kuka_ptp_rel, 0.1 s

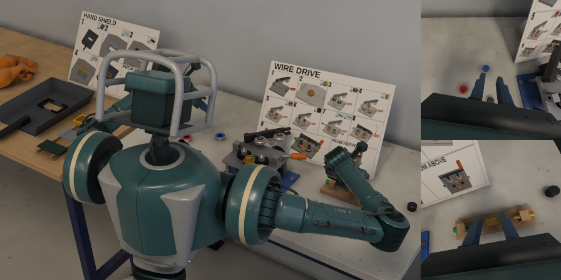R joints 49 59 -59 104 -140 69 58, 549 -332 51, 57 -13 -81, -21 -98 1, 40. L joints 66 34 -50 74 -116 73 -4, 663 201 155, 49 -31 -81, -54 -84 0, 25. Torso joints 379. Base. Camera -995 -629 1268, 74 37 -56, 41 -91 -6

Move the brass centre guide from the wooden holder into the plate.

R: GRIP(0.5)
